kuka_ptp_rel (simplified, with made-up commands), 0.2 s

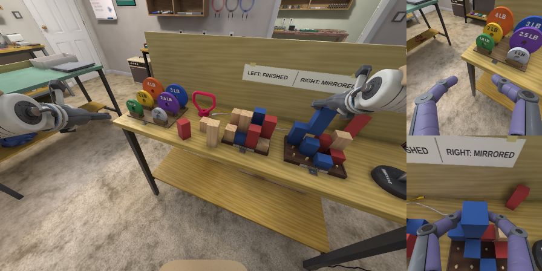R joints 143 45 -127 118 -75 -26 -90, 525 -411 180, 74 -34 -59, -41 -91 0, 36, tips 0 -26 145, 0 27 146. L joints 142 50 -125 131 -69 -31 -95, 504 354 158, 81 14 -57, 18 -98 0, 60, tips 0 39 146, 0 -37 147. Torso joints 365. Base. Head 0 41. Camera 121 0 422, 75 0 -66, 0 -100 0

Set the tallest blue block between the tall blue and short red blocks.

R: PTP_REL {A1 -1.33, A2 0.13, A3 -0.40, A4 0.51, A5 0.51, A6 -1.57, A7 0.65}
R: GRIP(21.1)
R: SET_index({index_x 0.0, index_y 0.9, index_z 0.9})
L: GRIP(60.0)
